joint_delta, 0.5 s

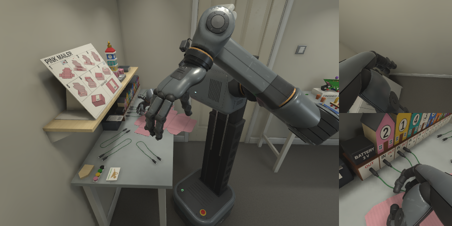R joints -45 20 14 124 0 -65 111, 270 -537 58, 48 8 -88, -25 -94 -22, 11, tips 17 27 108, 26 66 109, 6 44 75, -13 40 67. L joints 62 72 -22 117 74 -101 50, 557 240 523, 0 0 -100, -100 0 0, 96, tips 17 13 122, 29 -106 123, 6 -107 125, -18 -107 121. Torso joints 735. Base. Camera 769 509 743, -53 -68 -51, -79 61 0

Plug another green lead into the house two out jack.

R457537413548488594395501t500499500i500500500m500500501r500500500 L499500500501500501500500 B500500500
